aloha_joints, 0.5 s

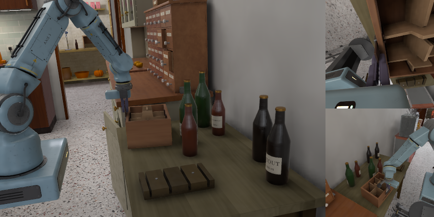R joints -47 35 -8 109 -3 42 121, 426 319 137, 0 0 -100, 99 -14 0, 3. Torso joints 505. Base. Camera 347 -888 467, 19 94 -27, 98 -21 -6
[-0.822, 0.611, -0.143, 1.904, -0.051, 0.736, 2.110, 0.04, 0.505, 0.000, 0.000, 0.000]

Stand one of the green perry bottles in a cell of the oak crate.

[-0.822, 0.611, -0.143, 1.904, -0.051, 0.735, 2.110, 0.22, 0.505, 0.000, 0.000, 0.000]
